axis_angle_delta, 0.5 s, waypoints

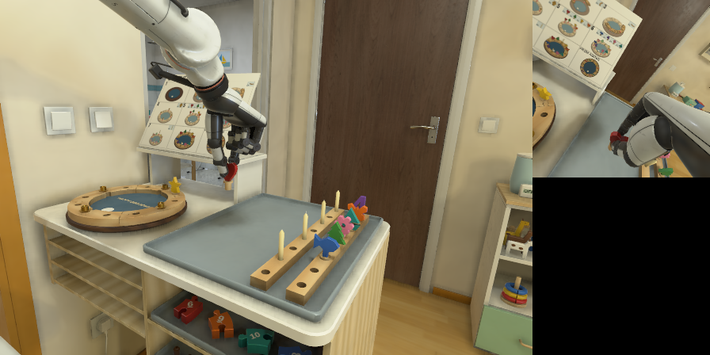R 614 48 175, 7 9 -99, 100 -6 7, 0, tips 21 53 176, 23 79 178, 9 64 89, -14 61 79, -31 60 72. Base. Camera 53 -385 326, 84 49 -24, 51 -86 4

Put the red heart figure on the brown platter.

position: 2.6 19.0 -1.5; rotation: 0.86 -0.11 0.50 0.9; thumb: 0.1 0.8 -0.2; index: 0.1 -0.8 -0.3; middle: 0.0 -0.1 0.0; ring: 0.0 0.0 0.0; little: 0.1 0.0 0.0
base: 0.0 0.0 0.0
